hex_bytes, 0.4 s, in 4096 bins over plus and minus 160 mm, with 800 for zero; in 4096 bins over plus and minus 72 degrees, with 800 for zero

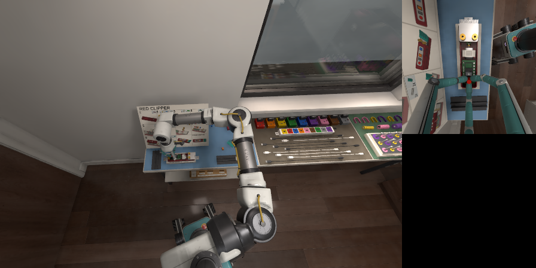R -181 954 385, 1 100 0, -46 0 -89, 8, tips 0 -11 199, 9 5 199, -9 5 199. Base. Head -22 60. Camera 1011, 0 87 49, 100 0 0

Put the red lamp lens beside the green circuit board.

7FB800823800800800FFF8008008007FC80F8008067F17F9800800800800800
